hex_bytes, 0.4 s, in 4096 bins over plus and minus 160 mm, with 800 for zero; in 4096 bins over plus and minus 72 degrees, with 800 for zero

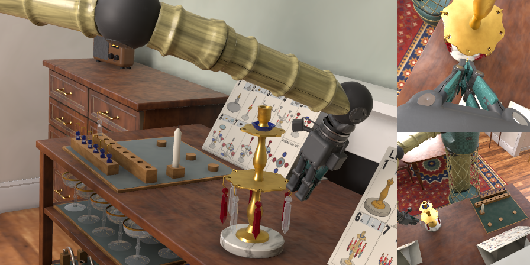R 253 478 1359, -30 91 30, 71 0 70, 2. Base. Camera 657, 2 26 96, 100 -7 0

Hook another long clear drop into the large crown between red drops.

80E8037FF8037FE800FFF800800800
